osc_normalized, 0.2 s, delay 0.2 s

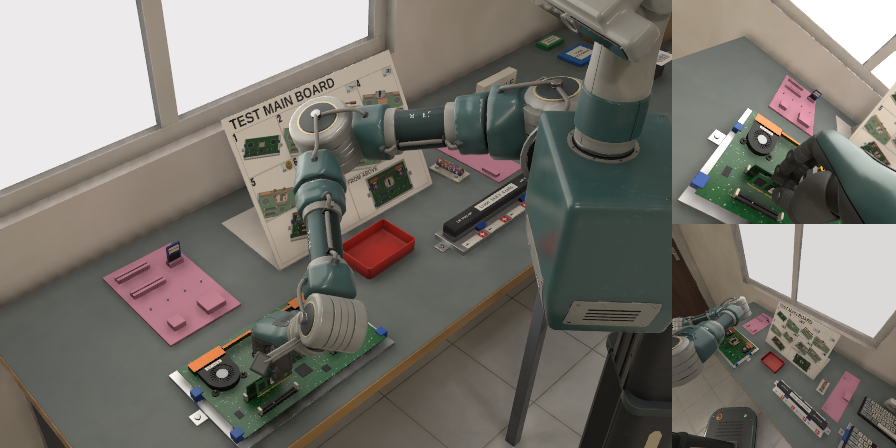R 457 2 884, 6 -3 -100, 67 -74 6, 0, tips 15 42 123, 24 52 125, 6 53 125, -10 42 56, -22 42 51. Base. Camera 325 780 1802, 4 -78 -63, -100 -5 0

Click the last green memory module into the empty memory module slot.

[-0.004, 0.000, -0.006, 0.000, 0.000, 0.000, 0.99, 0.000, 0.000, 0.000, 0.000, 0.000, 0.000, 0.000, 0.000, 0.000, 0.000, 0.000, 0.000, 0.000, 0.000, 0.000, 0.000, 0.000, 0.000]
